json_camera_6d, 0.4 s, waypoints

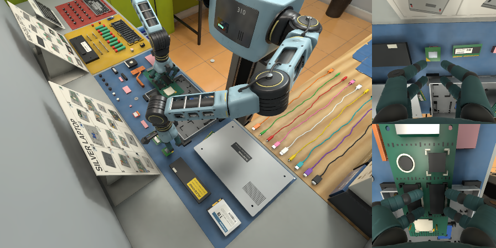R -100 -212 974, 2 53 84, 81 -51 30, 33, tips 19 -24 110, 19 25 111, -19 25 111, -19 -24 110. L -62 70 778, 9 50 86, -57 -68 45, 25, tips 19 20 131, 19 -21 131, -19 -21 131, -19 21 131. Base. Camera 750, -2 -55 -84
{"right": {"position": [-0.100, -0.212, 0.974], "rotation": [-0.591, -0.675, 0.442, 0.806, -0.509, 0.302], "gripper": 0.033, "thumb": [0.019, -0.024, 0.110], "index": [0.019, 0.025, 0.111], "middle": [-0.019, 0.025, 0.111], "ring": [-0.019, -0.024, 0.110]}, "left": {"position": [-0.062, 0.070, 0.778], "rotation": [-0.814, 0.535, -0.228, -0.575, -0.680, 0.455], "gripper": 0.025, "thumb": [0.019, 0.020, 0.131], "index": [0.019, -0.021, 0.131], "middle": [-0.019, -0.021, 0.131], "ring": [-0.019, 0.021, 0.131]}, "base": [0.000, 0.000, 0.000]}

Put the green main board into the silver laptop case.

{"right": {"position": [-0.070, -0.120, 0.920], "rotation": [-0.591, -0.669, 0.450, 0.806, -0.507, 0.304], "gripper": 0.018, "thumb": [0.019, -0.013, 0.103], "index": [0.019, 0.007, 0.099], "middle": [-0.019, 0.007, 0.100], "ring": [-0.019, -0.007, 0.099]}, "left": {"position": [-0.062, 0.069, 0.778], "rotation": [-0.813, 0.534, -0.230, -0.576, -0.681, 0.453], "gripper": 0.025, "thumb": [0.019, 0.020, 0.130], "index": [0.019, -0.021, 0.131], "middle": [-0.019, -0.021, 0.131], "ring": [-0.019, 0.021, 0.131]}, "base": [0.000, 0.000, 0.000]}
